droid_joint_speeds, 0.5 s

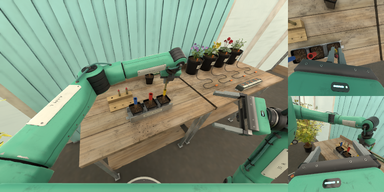R joints 10 21 39 141 -67 92 -42, 358 -259 352, 34 94 -7, 88 -30 37, 110. L joints 91 -5 -84 69 -115 91 76, 675 -148 241, 40 3 -92, 6 -100 -1, 11. Torso joints 688. Camera 138 -3 623, 72 0 -69, 0 -100 0

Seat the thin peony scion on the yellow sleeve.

[0.00, 0.00, 0.00, 0.00, 0.00, 0.00, 0.00, 0.00, -0.09, 0.00, -0.07, 0.01, -0.06, -0.08, 0.04, 0.93, 0.000]
